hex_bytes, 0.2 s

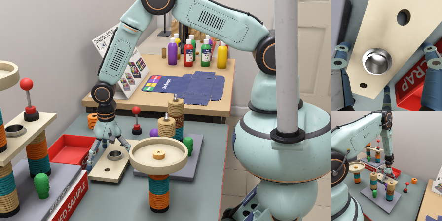R -200 688 1155, 0 100 0, -98 0 20, 142, tips 0 -90 142, 76 45 143, -76 45 144. Base. Camera 706, 0 40 92, 100 0 0

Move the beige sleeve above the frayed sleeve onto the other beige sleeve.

8008008008008008000008008008007FB7F2806800800800800800800
